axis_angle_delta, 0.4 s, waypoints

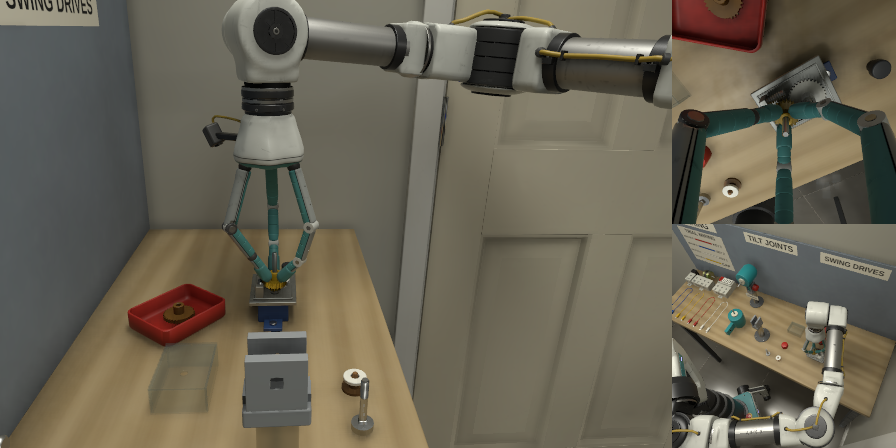R 566 -14 67, -3 0 -100, -35 -94 1, 9, tips 0 -8 199, 10 6 199, -11 6 199. Base. Camera 174 432 361, 52 -78 -36, -82 -56 3

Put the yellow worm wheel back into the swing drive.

position: -0.1 0.1 -0.4; gripper: 0.0; thumb: 0.0 0.3 -0.1; index: -0.6 -0.2 -0.2; middle: 0.7 -0.4 -0.2
base: 0.0 0.0 0.0
